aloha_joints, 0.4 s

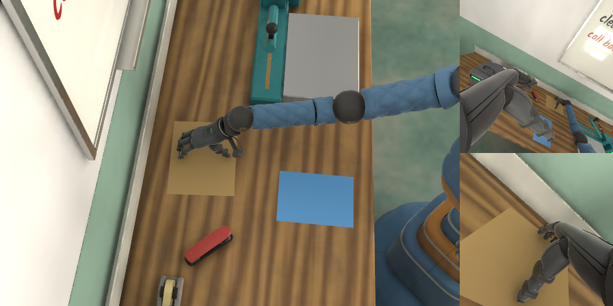R joints 50 38 6 41 13 -56 13, 600 -676 19, 2 -2 -100, 75 -66 3, 96, tips 17 -23 117, 30 117 117, 6 117 119, -19 116 116. L joints 98 26 -36 97 91 -82 85, 456 18 568, -25 -83 -49, -97 24 9, 96, tips 17 13 122, 29 -106 124, 6 -107 125, -18 -107 121. Torso joints 377. Camera 1002 -20 1515, -28 -36 -89, -78 63 -2
[1.711, 0.448, -0.624, 1.699, 1.580, -1.429, 1.485, 1.00, 0.017, 0.013, 0.122, 0.029, -0.106, 0.124, 0.006, -0.107, 0.125, -0.018, -0.107, 0.121, 0.879, 0.659, 0.101, 0.712, 0.222, -0.979, 0.219, 1.00, 0.017, -0.023, 0.117, 0.030, 0.117, 0.117, 0.006, 0.117, 0.119, -0.019, 0.116, 0.116, 0.377]

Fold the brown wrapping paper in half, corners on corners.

[1.711, 0.448, -0.624, 1.699, 1.580, -1.429, 1.485, 1.00, 0.017, 0.013, 0.122, 0.029, -0.106, 0.124, 0.006, -0.107, 0.125, -0.018, -0.107, 0.121, 0.972, 0.662, 0.082, 0.584, 0.221, -0.956, 0.176, 1.00, 0.017, -0.013, 0.121, 0.030, 0.106, 0.124, 0.006, 0.106, 0.124, -0.018, 0.106, 0.121, 0.377]
